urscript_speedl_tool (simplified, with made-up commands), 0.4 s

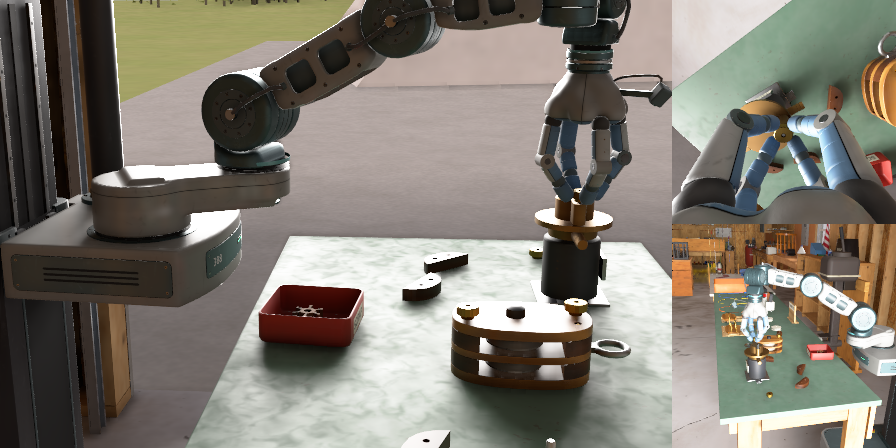R 333 280 1223, 0 100 1, -99 0 -17, 22, tips 0 -21 158, 20 0 158, 0 20 158, -21 0 157. Base. Camera 449, 0 26 97, 100 0 0

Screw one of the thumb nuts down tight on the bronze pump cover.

speedl(in_tool([0.000, 0.000, 0.001, 0.00, 0.01, 0.59]), a=5)
rq_move(250)
set_thumb([0.000, 0.039, -0.023])
set_index([-0.057, 0.000, -0.037])
set_middle([0.000, -0.050, -0.036])
set_ring([0.057, 0.000, -0.034])
set_base([0.000, 0.000, 0.000])
